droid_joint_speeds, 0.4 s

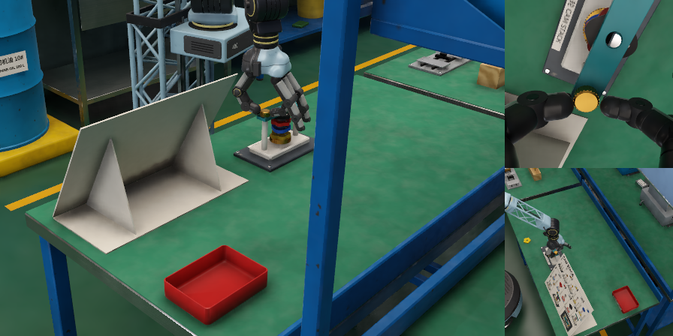R joints 64 31 21 104 -13 46 -43, 500 -479 977, 3 0 -100, 99 10 3, 25, tips 0 -27 157, 30 95 176, 0 21 159, -30 100 175. Torso joints 485. Base. Camera 1173 -1846 1640, -41 78 -47, 88 47 2

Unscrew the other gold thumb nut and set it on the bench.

[-0.36, -0.06, -0.46, 0.02, 0.28, -0.05, 1.53, 0.80, 0.000, 0.004, 0.000, 0.000, 0.049, -0.028, 0.000, 0.002, 0.000, 0.000, 0.044, -0.029, 0.000, 0.000, 0.000, 0.000]
